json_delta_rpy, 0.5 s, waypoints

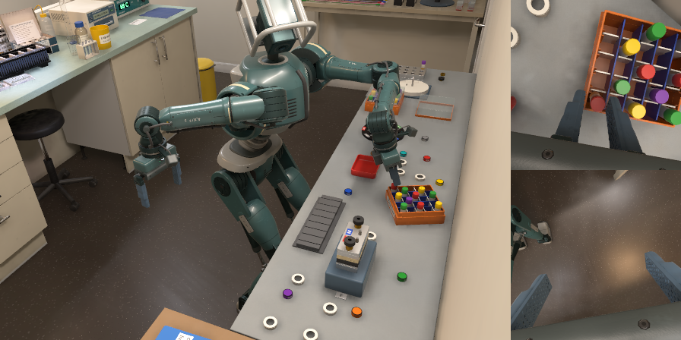R 57 -590 192, 0 0 -100, 0 -100 0, 110. L 509 -61 82, 26 18 -95, 58 -82 0, 26. Base. Camera 878 -1254 915, -50 67 -55, 82 58 -5

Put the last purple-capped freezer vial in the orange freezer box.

{"right": {"position": {"x": -0.1, "y": 0.1, "z": 0.1}}, "left": {"position": {"x": -13.2, "y": 92.8, "z": 23.8}, "rotation": {"roll": 0.5, "pitch": 0.0, "yaw": -0.5}, "grip": 0.26}, "base": {"forward": 0.0, "left": 0.4, "turn_left": 0.0}}
